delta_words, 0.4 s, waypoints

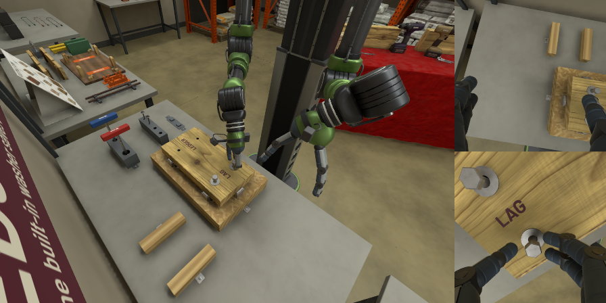R 36 579 488, 0 100 1, -22 -1 98, 32, tips 0 -24 145, 12 24 146, -12 25 146. L 159 392 301, -31 88 -36, -77 0 64, 126, tips 0 75 145, 12 -73 147, -12 -74 147. Base. Camera 1525, 1 73 68, 100 -2 0

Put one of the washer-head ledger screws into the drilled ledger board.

R left 33 up 28 away 28 tipnear 1 ccw 2 tipleft 2 close 1t500500500i500500500m500499500 L right 0t500500500i500500499m500500500 B500500500
